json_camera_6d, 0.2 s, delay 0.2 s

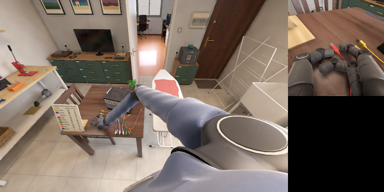R -536 253 1142, -56 -8 82, 72 -54 44, 0, tips 0 -18 162, 15 19 178, -15 -25 119. Base. Camera 1732, 0 -72 -69
{"arm": {"position": [-0.536, 0.253, 1.142], "rotation": [-0.409, -0.839, -0.358, 0.717, -0.538, 0.443], "gripper": 0.000, "thumb": [0.000, -0.018, 0.162], "index": [0.015, 0.019, 0.178], "middle": [-0.015, -0.025, 0.119]}, "base": [0.000, 0.000, 0.000]}

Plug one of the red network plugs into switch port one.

{"arm": {"position": [-0.536, 0.254, 1.144], "rotation": [-0.409, -0.839, -0.358, 0.717, -0.539, 0.443], "gripper": 0.000, "thumb": [0.000, -0.018, 0.162], "index": [0.015, 0.019, 0.178], "middle": [-0.015, -0.025, 0.119]}, "base": [0.000, 0.000, 0.000]}
